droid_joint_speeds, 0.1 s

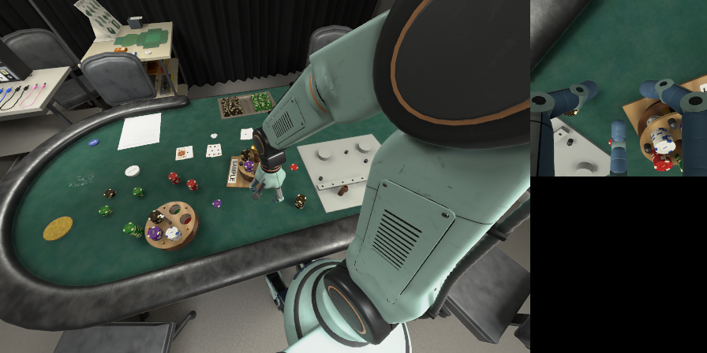R joints -5 3 133 0 35 -3, 311 31 926, -1 1 -100, 99 14 -1, 53, tips 0 -34 147, 30 17 146, -30 17 146. Torso joints 241. Base. Camera 39 179 1477, 51 -25 -83, -44 -90 0

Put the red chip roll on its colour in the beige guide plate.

[0.56, -0.03, 0.11, 0.13, -0.10, 0.07, 0.63, 0.000, 0.000, 0.000, 0.000, 0.000, 0.000, 0.000, 0.000, 0.000, 0.000, 0.000, 0.000, 0.00]
